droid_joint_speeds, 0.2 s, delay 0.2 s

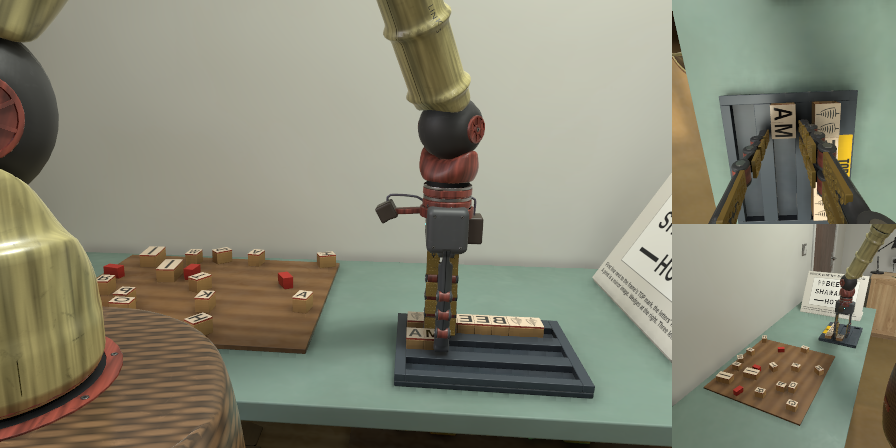R joints 55 23 34 92 0 31 51, 347 -450 42, 0 0 -100, 96 -27 0, 44. Torso joints 231. Base. Camera -392 -195 386, 96 -14 -25, -14 -99 0

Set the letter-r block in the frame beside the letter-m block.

[-0.09, -0.20, -0.05, 0.12, 0.00, 0.13, 0.09, 0.67, 0.000, 0.000, 0.000, 0.00]
